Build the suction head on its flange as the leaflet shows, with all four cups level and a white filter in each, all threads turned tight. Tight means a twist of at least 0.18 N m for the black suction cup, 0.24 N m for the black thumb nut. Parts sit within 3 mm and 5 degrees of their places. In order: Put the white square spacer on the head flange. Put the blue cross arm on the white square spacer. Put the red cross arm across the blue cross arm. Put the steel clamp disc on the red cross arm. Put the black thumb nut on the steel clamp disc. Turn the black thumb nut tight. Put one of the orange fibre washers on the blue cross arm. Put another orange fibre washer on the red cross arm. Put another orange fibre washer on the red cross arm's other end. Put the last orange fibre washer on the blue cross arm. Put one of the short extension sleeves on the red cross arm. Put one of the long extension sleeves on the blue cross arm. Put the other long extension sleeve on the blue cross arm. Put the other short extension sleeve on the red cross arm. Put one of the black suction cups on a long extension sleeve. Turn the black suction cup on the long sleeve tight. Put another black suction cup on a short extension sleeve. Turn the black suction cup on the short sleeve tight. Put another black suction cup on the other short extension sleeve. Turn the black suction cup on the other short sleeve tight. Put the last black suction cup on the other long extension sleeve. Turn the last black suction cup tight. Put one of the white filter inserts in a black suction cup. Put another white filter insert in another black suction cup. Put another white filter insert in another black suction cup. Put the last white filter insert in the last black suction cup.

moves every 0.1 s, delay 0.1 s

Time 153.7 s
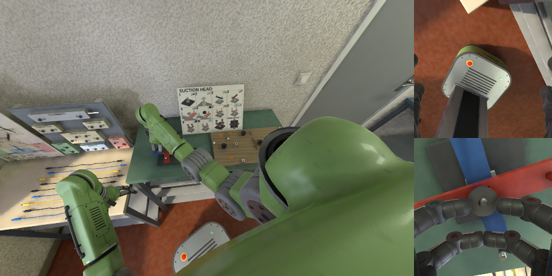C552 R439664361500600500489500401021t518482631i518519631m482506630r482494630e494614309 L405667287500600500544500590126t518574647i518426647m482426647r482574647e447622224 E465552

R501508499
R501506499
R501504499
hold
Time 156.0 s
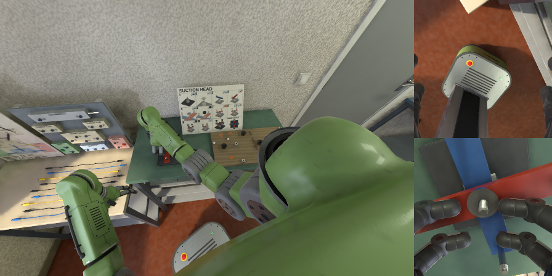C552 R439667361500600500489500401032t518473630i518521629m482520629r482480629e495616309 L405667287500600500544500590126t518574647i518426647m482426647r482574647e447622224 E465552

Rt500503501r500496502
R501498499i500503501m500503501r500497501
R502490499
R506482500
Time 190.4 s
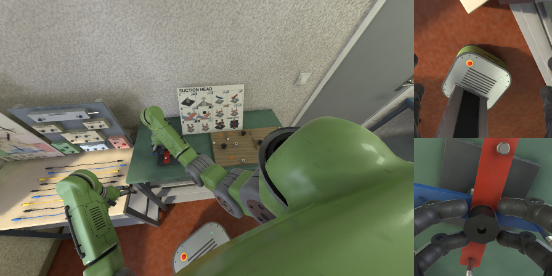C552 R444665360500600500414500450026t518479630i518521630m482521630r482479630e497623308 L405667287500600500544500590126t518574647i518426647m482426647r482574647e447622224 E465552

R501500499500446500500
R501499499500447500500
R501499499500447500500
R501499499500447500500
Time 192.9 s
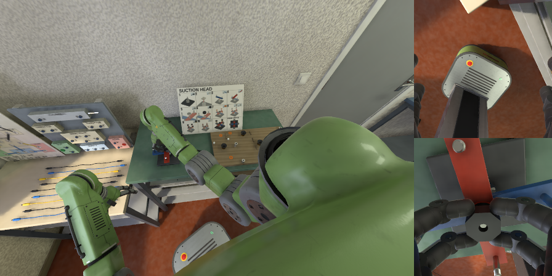C552 R444665360500600500599500489014t518485631i518515631m482513631r482488631e498615307 L405667287500600500544500590126t518574647i518426647m482426647r482574647e447622224 E465552

R501499499500558500500t500509495i500485492m500485491r500512491
R501499499500558500500t500509495i500486492m500485491r500514491
R501498500500558500500i500487493m500487492r500513492
R501498500500558500500m500488493
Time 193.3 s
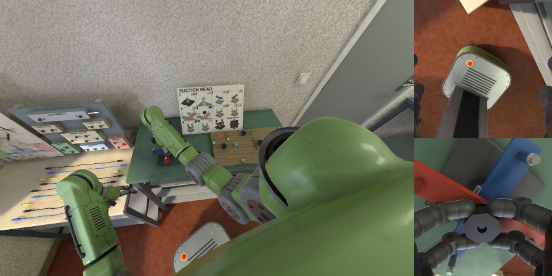C552 R444665360500600500561500421009t518486629i518511629m482510629r482490629e498619307 L405667287500600500544500590126t518574647i518426647m482426647r482574647e448622224 E465552

R501498499500558500500r500512493
R501498499500558500500
R501498499500558500500
R501498499500558500500
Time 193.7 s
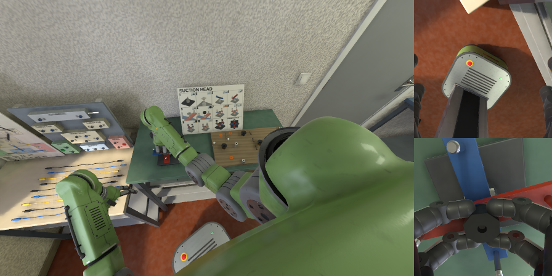C552 R444665360500600500483500402009t518486630i518511629m482510629r482490629e498621307 L405667287500600500544500590126t518574647i518426647m482426647r482574647e448622224 E465552

R501498499500558500500
R501498498500558500500
R502498498501558501500
R501498498501558501500
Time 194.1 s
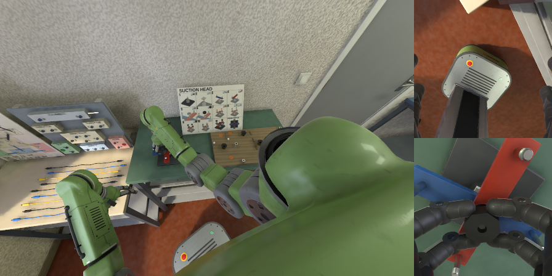C552 R444665360500600500416500446009t518486630i518511629m482510629r482490629e497623308 L405667287500600500544500590126t518574647i518426647m482426647r482574647e448622224 E465552

R501498498500558500500
R501498498500557500500
R501498497500557500500
R501498497500558500500
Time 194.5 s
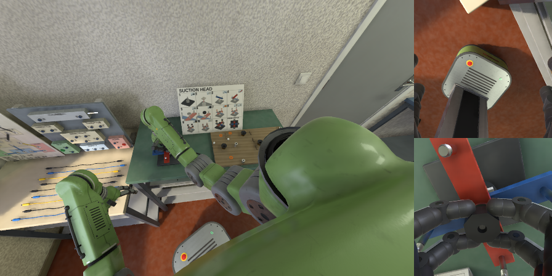C552 R444666360500600500403500526009t518486630i518511629m482510629r482490629e496625308 L405667286500600500544500590126t518574647i518426647m482426647r482574647e448622224 E465552

R500498497500558500500
R500498497501558500500
R500498497501555500500
R500498498500539500500
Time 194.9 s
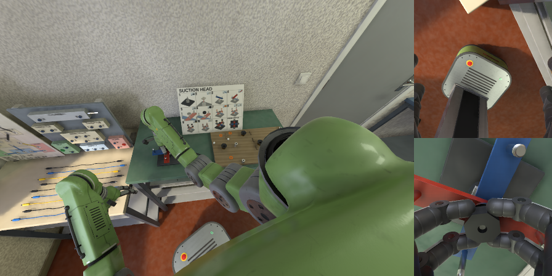C552 R444666360500600500454500589009t518486630i518511629m482510630r482491629e496626308 L405667286500600500544500590126t518574647i518426647m482426647r482574647e447622224 E465552

R500498498500522501500
R500498498501509500500
Rt501509495
R499498498500500500500
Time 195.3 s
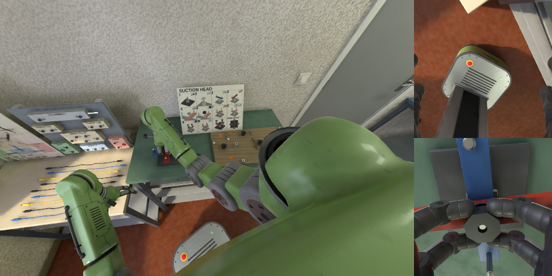C552 R444666360500600500492500600009t518486629i518511629m482510630r482491629e496627308 L405667287500600500544500590126t518574647i518426647m482426647r482574647e447622224 E465552

hold
hold
R500499499500500500500
hold
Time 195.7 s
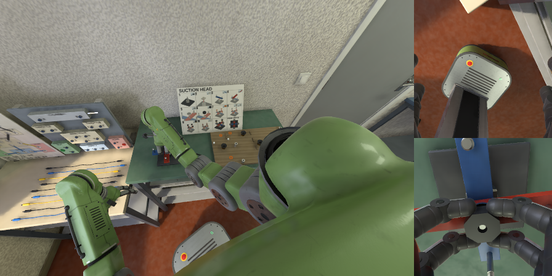C552 R444666360500600500493500600008t519487629i518511629m482510630r482491629e496627309 L405667287500600500544500590126t518574647i518426647m482426647r482574647e447622224 E465552

hold
hold
R500498498500498500500t500507496i500489494m500490495r500510495
R499498498500496500500t500503498i500495498m500496498r500504498
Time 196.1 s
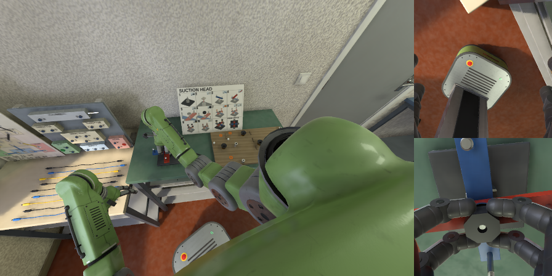C552 R444666361500600500493500600008t519487629i518511629m482510629r482491629e496627309 L405667287500600500544500590126t518574647i518426647m482426647r482574647e447622224 E465552

R499498498500496500500t500499500i500499500m500499500r500501500
R499498498500496500500i500501500m500501500r500500499
R500499498500494500500t500498499i500501499m500501499r500499499
R500499498500489500500t500498500i500501499m500502499r500499499
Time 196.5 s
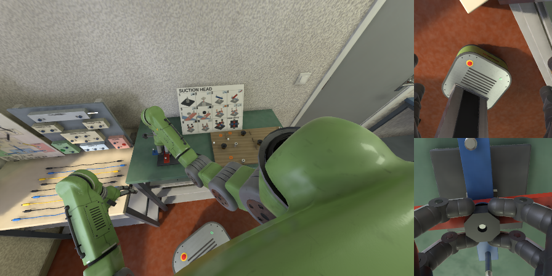C552 R444665360500600500489500599011t519485630i518513630m482511631r482489630e496627309 L405667287500600500544500590126t518574647i518426647m482426647r482574647e447622224 E465552

R500499498500473499500t500495500i500504499m500505499r500496499
R500499498500456499500t500495501i500507500m500509500r500491500
R500499499500448500500t499497501i500507500m500509501r500491500
R501499499500447500500i500504501m500508501
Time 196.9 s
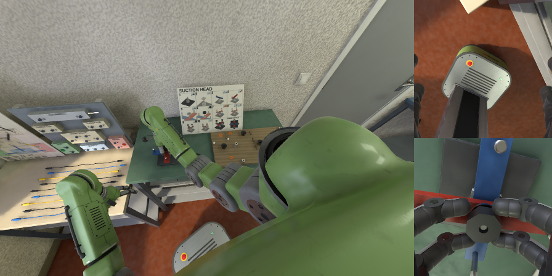C552 R444665360500600500455500589020t519481630i518517630m482516630r482484630e496626309 L405667287500600500544500590126t518574647i518426647m482426647r482574647e447622224 E465552

R501499499500446500500i500501501m500502501r500498501
R501500499500446500500m500499500r500501500
R501500499500447500500i500499500r500502500
R501499500500447500500r500501500
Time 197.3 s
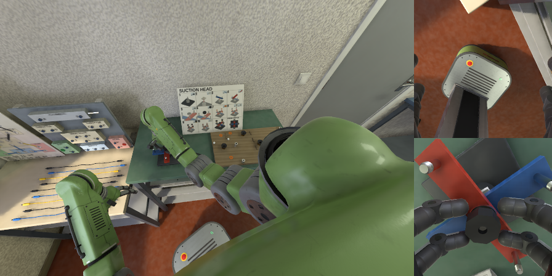C552 R444665360500600500405500532025t518480630i518521631m482522631r482478630e496625308 L405667287500600500544500590126t518574647i518426647m482426647r482574647e447622224 E465552

R501499499500447500500m500499500
R501499499500446500500
R501499499500446500500
R501499499500447500500
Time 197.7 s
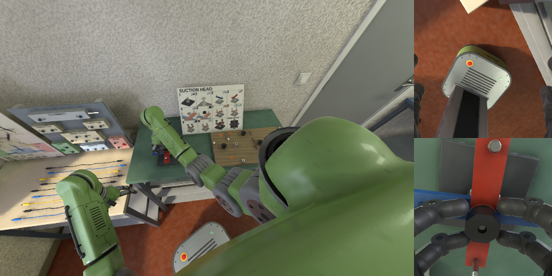C552 R444665360500600500409500458025t518480630i518521631m482521630r482479630e497624308 L405667287500600500544500590126t518574647i518426647m482426647r482574647e447622224 E465552

R501499500500447500500
R501500499500446500500
R501499499500446500500
R501499499500447500500
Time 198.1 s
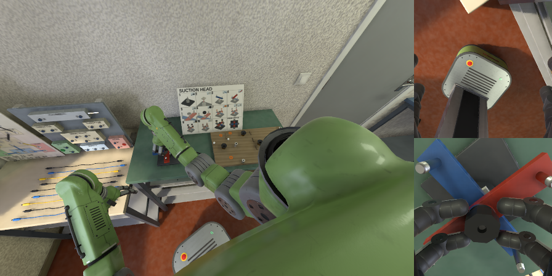C552 R444665360500600500464500407025t518480630i518521631m482521630r482479630e497622308 L405667287500600500544500590126t518574647i518426647m482426647r482574647e447622224 E465552

R501499499500447500500
R501499499500446500500
R501499499500447501500
R500499499500447501500
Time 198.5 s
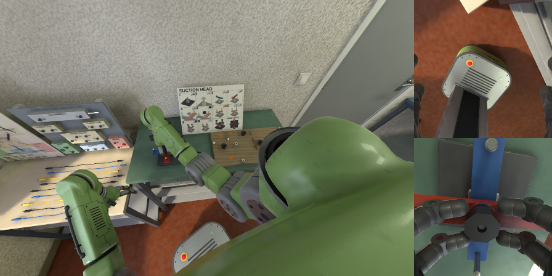C552 R444665360501600500539500408025t518480630i518521631m482521630r482479630e497620307 L405667287500600500544500590126t518574647i518426647m482426647r482574647e447622224 E465552

R501499500501447500500
R501499499500446500500
R501499500500446500500
R501499499500450500500
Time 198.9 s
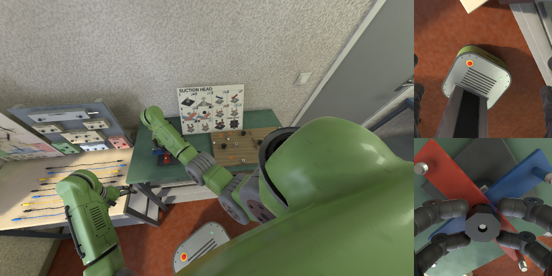C552 R444665360500600500592500461025t518480630i518521631m482521630r482479630e498617307 L405667287500600500544500590126t518574647i518426647m482426647r482574647e447622224 E465552

R501500499500468500500
hold
hold
hold
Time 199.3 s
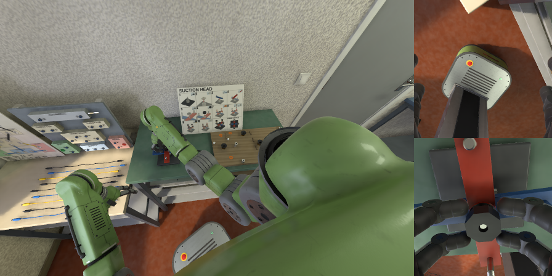C552 R444665360500600500600500508025t518480630i518521631m482521630r482479630e498615307 L405667287500600500544500590126t518574647i518426647m482426647r482574647e447622224 E465552

Rt500504500i500495500m500495500r500505500
R501499499500502500500
R501499499500503500500t500504500i500495500m500495500r500505500
R501499499501503501500t500503500i500495500m500495500r500505500
R501499500501503501500i500495500m500495500r500505500
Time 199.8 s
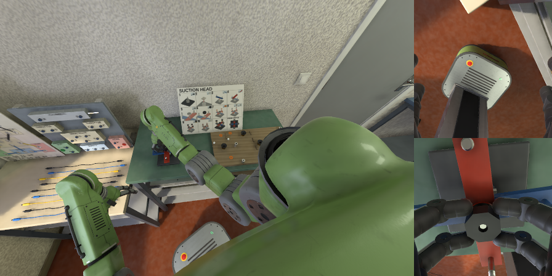C552 R444665360500600500600500506016t518484630i518516631m482516630r482484630e498615307 L405667287500600500544500590126t518574647i518426647m482426647r482574647e447622224 E465552

R501499499500507500500t500498500i500499500m500495500r500505500
R500499499500525500500m500500499r500505500
R500499499500544500500t500502499i500496498m500496498r500503499
R500499499500555500500t500507497i500490495m500490495r500508495
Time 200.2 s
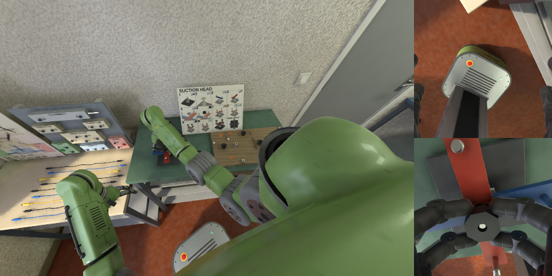C552 R444665360500600500599500489015t518483631i518514631m482513631r482488631e498616307 L405667287500600500544500590126t518574647i518426647m482426647r482574647e447622224 E465552

R501499499500558500500t500511494i500485491m500485491r500512491
R501499499500558500500i500485491m500486491r500513491
R501498499500558500500t500511494i500485491m500487492r500513492
R501498499500558500500t500510495
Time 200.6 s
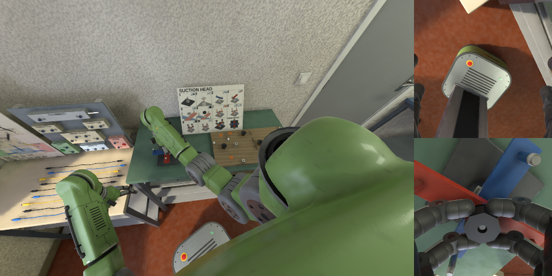C552 R444666360500600500561500421009t518486629i518511629m482509628r482491629e498619307 L405667287500600500544500590126t518574647i518426647m482426647r482574647e448622224 E465552

R501498499500558500500i500486492
R501498499500558501500
R501498499500558501500
R501498499500558500500
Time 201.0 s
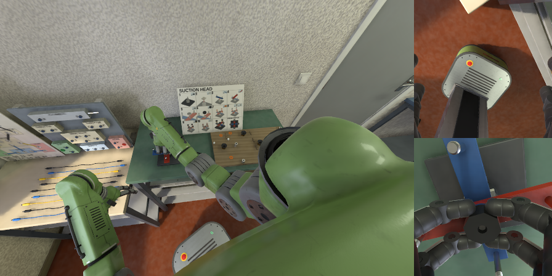C552 R444666360500600500483500401008t518486630i518510629m482508628r482491629e497622307 L405667287500600500544500590126t518574647i518426647m482426647r482574647e448622224 E465552

R501498499500558500500
R501498498500558500500
R501498498500558501500
R501498498500558501500
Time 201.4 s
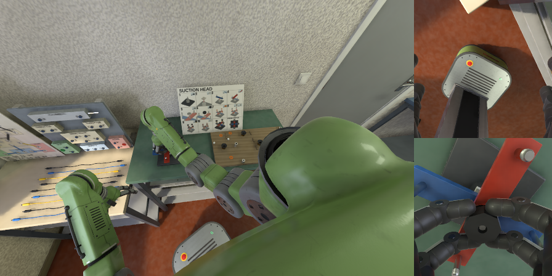C552 R444666360500600500416500446008t518486630i518510629m482508628r482491629e497624308 L405667287500600500544500590126t518574647i518426647m482426647r482574647e448622224 E465552

R501498498500558500500
R501498498500558500500
R501498498501558500500
R501498498501558500500
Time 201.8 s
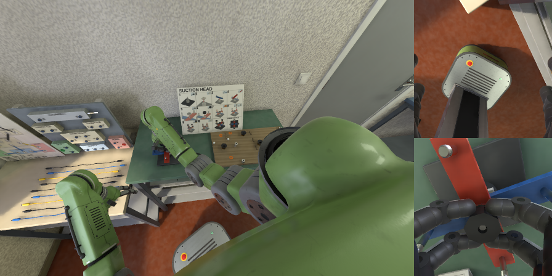C552 R444666360500600500403500526008t518486630i518510630m482508629r482492629e497625308 L405667286500600500544500590126t518574647i518426647m482426647r482574647e448622224 E465552

R500498498500557500500
R500498498500557500500
R500498498501555500500
R500498498501540500500t500511495i500485492m500487493r500513493
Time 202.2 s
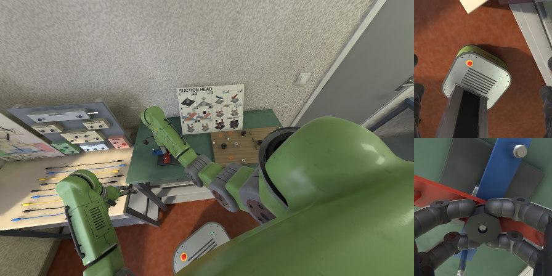C552 R444666360500600499454501589008t518486630i518510630m482508629r482492629e496627309 L405667287500600500544500590126t518574647i518426647m482426647r482574647e447622224 E465552

R500498498500522500500
R500498498500509500500
Ri500484491m500486492r500513492
hold
